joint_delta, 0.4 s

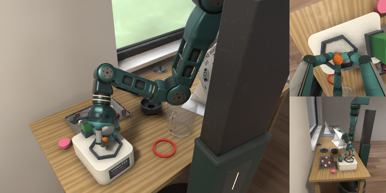R joints -71 8 110 41 -100 119, 128 361 131, -2 4 -100, 82 -58 -4, 21, tips 0 -19 152, 17 10 151, -17 10 152. Torso joints 825. Base. Camera -451 487 742, 72 -36 -59, -46 -89 -2

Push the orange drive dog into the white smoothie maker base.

R504490494506518483485t500511495i486492492m515491492 B500500500
